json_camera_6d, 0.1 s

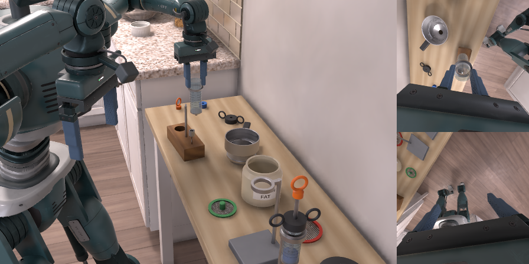R -176 4 819, 0 86 51, -32 48 -82, 110. L -8 -147 1405, 1 86 51, -94 19 -30, 35. Base. Camera 847, 0 -86 -51
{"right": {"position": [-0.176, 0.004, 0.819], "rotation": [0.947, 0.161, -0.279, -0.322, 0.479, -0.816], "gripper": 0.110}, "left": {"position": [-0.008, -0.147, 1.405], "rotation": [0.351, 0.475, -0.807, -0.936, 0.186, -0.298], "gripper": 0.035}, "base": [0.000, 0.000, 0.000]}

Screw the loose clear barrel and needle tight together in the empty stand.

{"right": {"position": [-0.176, 0.004, 0.819], "rotation": [0.947, 0.160, -0.279, -0.322, 0.479, -0.817], "gripper": 0.110}, "left": {"position": [-0.016, -0.130, 1.409], "rotation": [0.433, 0.457, -0.777, -0.901, 0.228, -0.368], "gripper": 0.025}, "base": [0.000, 0.000, 0.000]}
